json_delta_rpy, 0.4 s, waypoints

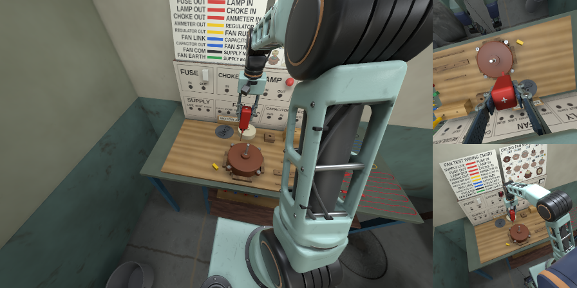R 516 118 298, 0 -1 -100, -3 100 -1, 41. Base. Camera -6 150 722, 61 12 -78, 19 -98 0

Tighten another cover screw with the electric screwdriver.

{"arm": {"position": {"x": 0.0, "y": 35.4, "z": -16.4}, "rotation": {"roll": 0.3, "pitch": -0.1, "yaw": -0.8}, "grip": 0.23}, "base": {"forward": -0.1, "left": 0.2, "turn_left": 0.0}}
